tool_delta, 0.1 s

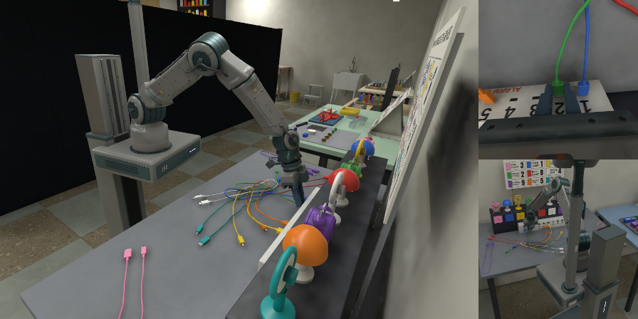R 233 482 713, 31 93 -21, 57 0 82, 17. Camera 526, 2 42 91, 100 -4 0

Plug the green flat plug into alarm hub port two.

R489500504500500500483
